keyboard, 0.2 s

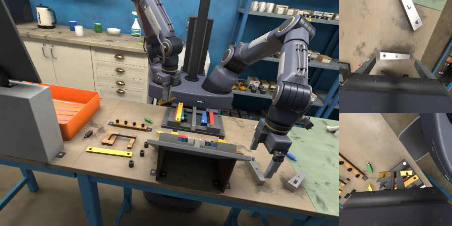R 26 398 777, 0 100 0, 68 0 74, 5. L 334 417 443, 0 100 0, -2 0 -100, 110. Base. Camera 487, 5 52 85, 100 -10 0

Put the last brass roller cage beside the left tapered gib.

R> d55 s11 q10 x5
